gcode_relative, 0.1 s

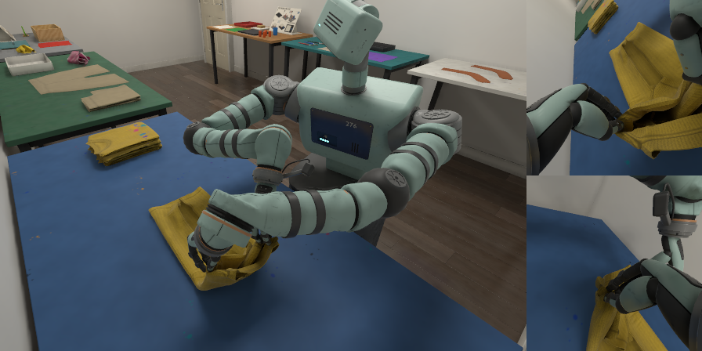R 525 31 122, 5 20 -98, 99 14 8, 0, tips 14 38 102, 19 49 106, 4 45 105. L 651 -19 116, 2 8 -100, 2 100 8, 0, tips 11 -36 102, 17 -45 105, 3 -45 104. Base. Camera 871 282 582, -65 -50 -57, -61 80 0

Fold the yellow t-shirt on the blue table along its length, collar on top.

T1 G91 G1 X0.0 Y-0.4 Z0.1
T2 G91 G1 X-0.1 Y-0.4 Z0.0
M100 (base) -3.9 -15.5 0.0
